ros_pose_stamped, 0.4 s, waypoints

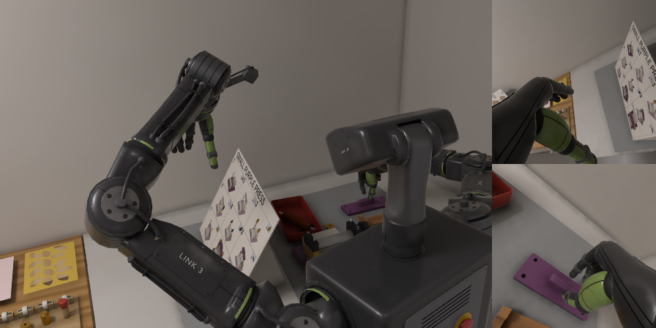R 584 -536 66, 1 1 -100, 97 -26 0, 11, tips 15 28 125, 16 65 126, 6 43 74, -10 40 66, -22 39 60. L 456 117 469, 0 0 -100, -100 0 0, 96, tips 15 12 123, 21 -106 124, 4 -106 125, -13 -107 122, -28 -104 102. Base. Camera -400 550 912, 75 -48 -45, -57 -82 -8
right_pose: {position: {x: 0.5844, y: -0.5364, z: 0.0658}, orientation: {x: -0.794, y: -0.608, z: -0.005, w: 0.002}}
right_gripper: {position: 0.0108}
right_thumb: {thumb_x: 0.0150, thumb_y: 0.0283, thumb_z: 0.1247}
right_index: {index_x: 0.0156, index_y: 0.0649, index_z: 0.1258}
right_middle: {middle_x: 0.0064, middle_y: 0.0435, middle_z: 0.0744}
right_ring: {ring_x: -0.0097, ring_y: 0.0403, ring_z: 0.0663}
right_little: {little_x: -0.0215, little_y: 0.0389, little_z: 0.0601}
left_pose: {position: {x: 0.4556, y: 0.1175, z: 0.4695}, orientation: {x: 0.707, y: -0.707, z: -0.001, w: 0.000}}
left_gripper: {position: 0.0960}
left_thumb: {thumb_x: 0.0150, thumb_y: 0.0120, thumb_z: 0.1231}
left_index: {index_x: 0.0211, index_y: -0.1056, index_z: 0.1242}
left_middle: {middle_x: 0.0040, middle_y: -0.1062, middle_z: 0.1253}
left_ring: {ring_x: -0.0125, ring_y: -0.1069, ring_z: 0.1215}
left_little: {little_x: -0.0281, little_y: -0.1044, little_z: 0.1022}
base: {forward: 0.0000, left: 0.0000, turn_left: 0.000}

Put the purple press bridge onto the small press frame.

right_pose: {position: {x: 0.5855, y: -0.5348, z: 0.0458}, orientation: {x: -0.806, y: -0.591, z: -0.005, w: 0.003}}
right_gripper: {position: 0.0020}
right_thumb: {thumb_x: 0.0150, thumb_y: 0.0343, thumb_z: 0.1247}
right_index: {index_x: 0.0156, index_y: 0.0589, index_z: 0.1258}
right_middle: {middle_x: 0.0062, middle_y: 0.0436, middle_z: 0.0738}
right_ring: {ring_x: -0.0098, ring_y: 0.0399, ring_z: 0.0662}
right_little: {little_x: -0.0212, little_y: 0.0393, little_z: 0.0592}
left_pose: {position: {x: 0.4553, y: 0.1178, z: 0.4693}, orientation: {x: 0.707, y: -0.707, z: -0.001, w: 0.000}}
base: {forward: -0.0001, left: 0.0001, turn_left: 0.000}
